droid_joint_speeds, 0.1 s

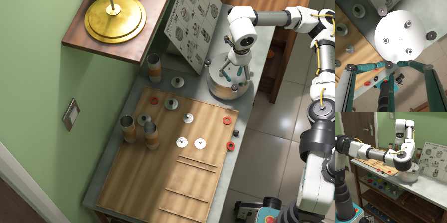R joints 71 85 -45 116 -83 109 11, 376 -388 176, 0 -1 -100, -94 -34 0, 37, tips 0 -25 199, 22 12 199, -22 13 199. Torso joints 284. Base. Camera 287 607 1747, 17 -44 -88, -96 -29 -4

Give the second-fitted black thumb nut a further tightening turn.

[-0.10, 0.13, 0.00, 0.08, 0.03, -0.23, -0.54, 0.79, 0.000, 0.000, 0.000, 0.000, 0.000, 0.000, 0.000, 0.000, 0.000, 0.000, 0.000, 0.000, 0.00]
